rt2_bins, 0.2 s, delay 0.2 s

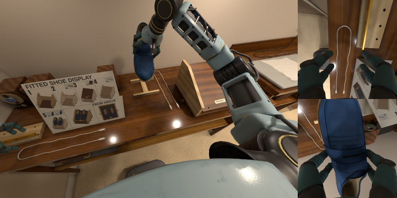R 592 -136 348, 50 22 -83, 12 94 32, 81, tips 18 -49 132, 19 47 131, -19 49 132, -19 -44 131. L 415 526 126, 0 0 -100, 100 4 0, 66, tips 19 41 131, 19 -41 131, -19 -42 131, -19 41 131. Base. Camera 125 -17 593, 58 -18 -80, -29 -96 0

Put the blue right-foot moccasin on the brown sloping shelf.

0 128 128 128 128 128 128 104 128 128 128 128 128 128 128 128 128 128 128 128 128 128 128 128 128 128 103 128 128 128 128 128 128 128 128 128 128 128 128 128 137 126
